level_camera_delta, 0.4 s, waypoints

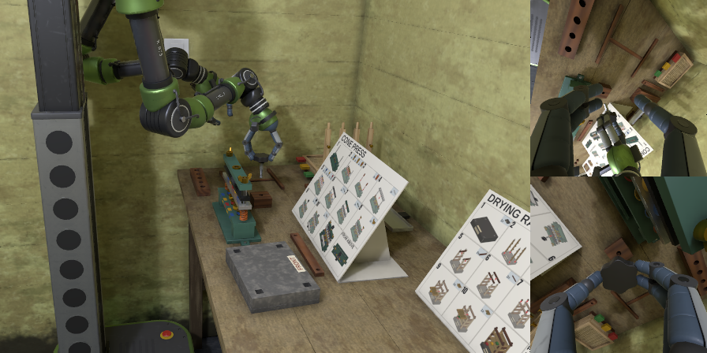R 15 528 1561, 0 100 0, -97 0 26, 42, tips 0 -29 145, 12 30 146, -12 30 147. L -122 439 1684, 42 91 6, 70 -36 62, 44, tips 0 31 145, 12 -30 147, -12 -30 146. Base. Camera 700, 2 36 93, 100 -5 0

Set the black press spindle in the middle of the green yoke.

R452393410500501502485t500520494i500482495m500481495 L500500500500500500501t500500500i500500500m500500500 B500500500
